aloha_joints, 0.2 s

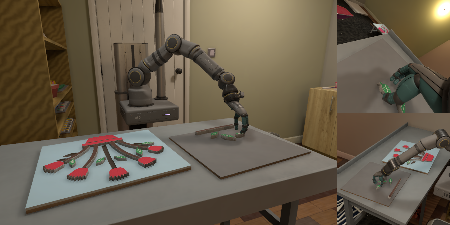R joints -53 47 -15 84 -34 30 76, 516 322 44, 0 0 -100, 100 -7 0, 33, tips 12 16 105, 18 62 106, 4 63 105. Torso joints 523. Base. Camera 1211 -233 329, -92 32 -24, 33 94 -2
[-0.923, 0.814, -0.264, 1.461, -0.592, 0.515, 1.318, 0.41, 0.012, 0.016, 0.105, 0.018, 0.062, 0.106, 0.004, 0.063, 0.105, 0.523, 0.000, 0.000, 0.000]

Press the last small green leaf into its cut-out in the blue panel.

[-0.922, 0.815, -0.264, 1.461, -0.592, 0.515, 1.318, 0.35, 0.012, 0.020, 0.104, 0.018, 0.058, 0.105, 0.004, 0.062, 0.105, 0.523, 0.000, 0.000, 0.000]
